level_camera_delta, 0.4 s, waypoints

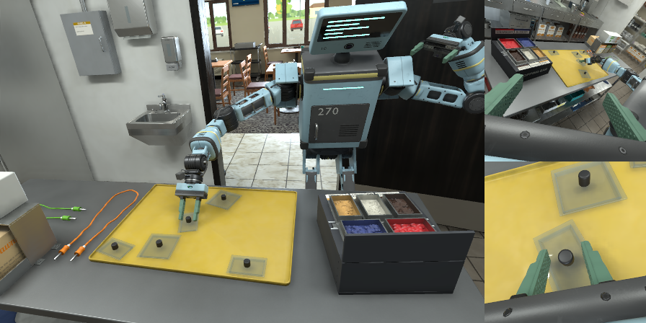R -243 621 826, -14 70 -70, -98 0 19, 44. L 700 172 1145, -79 30 -53, -59 -19 78, 110. Base. Camera 653, -3 44 90, 100 7 0

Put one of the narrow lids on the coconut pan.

R500500500500500500469 L500500500 B500500500
